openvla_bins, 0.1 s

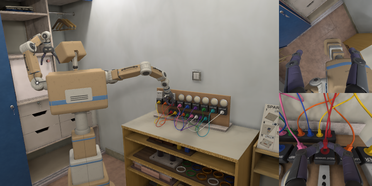R 287 104 2011, 27 83 49, -78 -11 62, 6, tips 0 -12 144, 0 11 144. L -785 -266 1929, 0 93 37, 95 -12 28, 126, tips 0 75 146, 0 -74 147. Base. Camera 741, -5 -97 -23

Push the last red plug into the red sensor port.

130 127 129 128 128 128 0 128 128 128 128 128 128 128 128 128 128 128 128 255 128 128 128 128 128 128 128 128 128
